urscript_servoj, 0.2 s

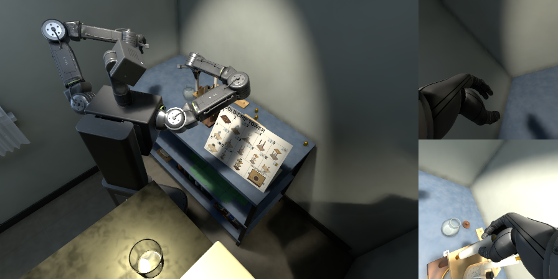R joints 120 53 -112 121 66 -68 70, 522 -183 1073, 9 -5 -99, 99 6 9, 14, tips 12 24 104, 20 50 105, 5 51 105, -8 36 47, -18 35 43. L joints 146 34 -122 119 73 -71 94, 519 120 1192, 32 6 -95, -93 -15 -32, 33, tips 12 -17 105, 20 -62 106, 6 -62 105, -9 -34 55, -18 -33 50. Torso joints 712. Base. Camera -611 -472 1952, 62 10 -78, 22 -97 4
servoj([2.1023, 0.9276, -1.9560, 2.1122, 1.1553, -1.1800, 1.2174]) # right
rq_move(211) # right
set_thumb([0.012, 0.024, 0.104]) # right
set_index([0.020, 0.050, 0.105]) # right
set_middle([0.005, 0.051, 0.105]) # right
set_ring([-0.008, 0.036, 0.047]) # right
set_little([-0.018, 0.035, 0.043]) # right
servoj([2.5428, 0.5952, -2.1291, 2.0849, 1.2736, -1.2305, 1.6467]) # left
rq_move(152) # left
set_thumb([0.012, -0.017, 0.105]) # left
set_index([0.020, -0.062, 0.106]) # left
set_middle([0.006, -0.062, 0.105]) # left
set_ring([-0.009, -0.034, 0.055]) # left
set_little([-0.018, -0.033, 0.050]) # left
set_torso([0.712])
set_base([0.000, 0.000, 0.0000])

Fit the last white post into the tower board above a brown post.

servoj([2.0703, 0.9301, -1.9684, 2.1241, 1.1096, -1.1669, 1.2447]) # right
rq_move(253) # right
set_thumb([0.012, 0.032, 0.102]) # right
set_index([0.019, 0.047, 0.104]) # right
set_middle([0.005, 0.047, 0.103]) # right
set_ring([-0.008, 0.035, 0.048]) # right
rq_move(153) # left
set_thumb([0.012, -0.016, 0.105]) # left
set_ring([-0.009, -0.034, 0.054]) # left
set_little([-0.017, -0.033, 0.050]) # left
set_base([0.000, 0.000, 0.0002])
